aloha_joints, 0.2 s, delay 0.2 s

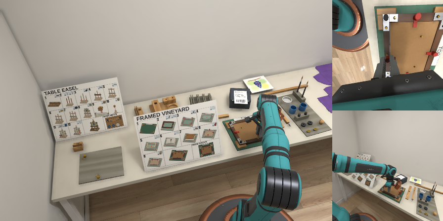R joints 25 -22 131 0 70 52, 387 -150 848, 0 0 -100, 97 23 0, 13. Base. Camera -475 451 2008, 70 -10 -70, -20 -98 -6
[0.432, -0.375, 2.283, 0.002, 1.229, 0.908, 0.12, 0.000, 0.000, 0.000]

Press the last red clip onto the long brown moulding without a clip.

[0.433, -0.373, 2.299, 0.003, 1.211, 0.907, 0.00, 0.000, 0.000, 0.000]
